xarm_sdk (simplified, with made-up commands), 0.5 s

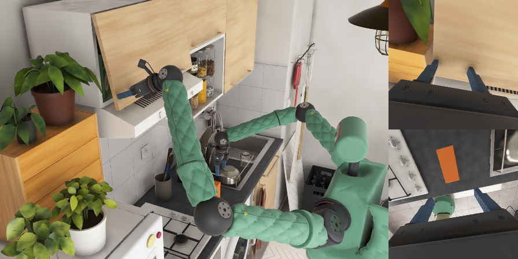R 851 -265 266, 0 0 -100, 18 -98 0, 95. L 796 505 998, 90 16 -41, 18 -98 0, 70. Camera -253 1513 1524, 53 -73 -43, -81 -59 0
right.set_servo_cartesian([851.3, -265.2, 266.4, 179.9, -0.2, 10.1])
right.set_gripper_position(734)
left.set_servo_cartesian([796.5, 505.3, 998.3, 179.6, -65.7, 10.4])
left.set_gripper_position(540)

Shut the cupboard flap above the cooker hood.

right.set_servo_cartesian([852.1, -265.7, 265.7, 180.0, -0.1, 10.1])
left.set_servo_cartesian([862.3, 517.2, 987.3, 180.1, -65.0, 10.2])
